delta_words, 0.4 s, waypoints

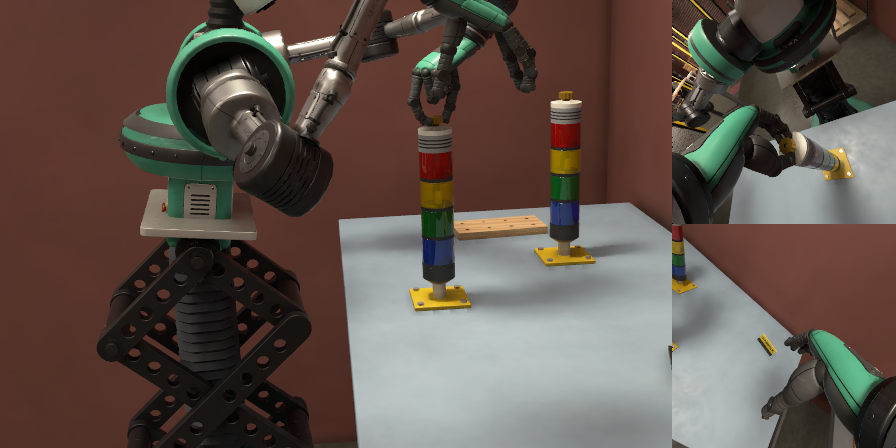R 186 154 1210, 0 100 0, 99 0 14, 96, tips 15 -12 123, 21 106 124, 4 106 125, -13 107 122, -28 104 102. L 158 244 1529, 0 100 -1, 96 1 29, 20, tips 15 -30 124, 24 -65 126, 6 -64 125, -10 -43 56, -22 -41 51. Base. Camera 580, -1 27 96, 100 6 0

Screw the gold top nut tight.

R right 0t500500500i500500500r500500500 L up 1 tipaway 0 open 10t500506500i500494500m500494500r500500499l501501501 B500500500
